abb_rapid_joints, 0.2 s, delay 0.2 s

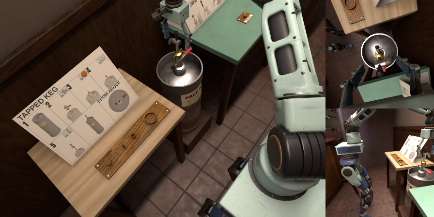R joints 50 64 51 65 -47 71 89, 604 -271 200, 1 1 -100, 100 -1 1, 105. Torso joints 413. Base. Camera 103 259 894, 41 -30 -86, -74 -66 -12
MoveAbsJ [50.0,63.6,51.5,64.7,-47.2,71.1,88.6], vmax, fine, tool0;
g_MoveTo 105.0;
Set_torso [412.8];
Set_base [0.0,0.0,0.0];

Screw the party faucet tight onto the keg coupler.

MoveAbsJ [52.3,66.5,58.0,64.8,-53.3,73.8,42.5], vmax, fine, tool0;
g_MoveTo 62.1;
Set_base [-0.1,0.1,0.0];
